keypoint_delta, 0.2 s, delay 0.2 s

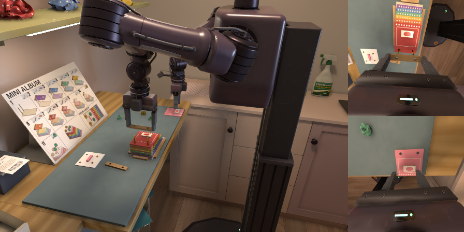R 25 552 1208, 0 100 0, 18 0 98, 54. L -110 470 840, -1 100 -1, 97 0 -25, 85. Base. Camera 615, 1 46 89, 100 -2 0

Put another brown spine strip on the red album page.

R503503512497500501504500500 L498504499490500503512500497 B500500500
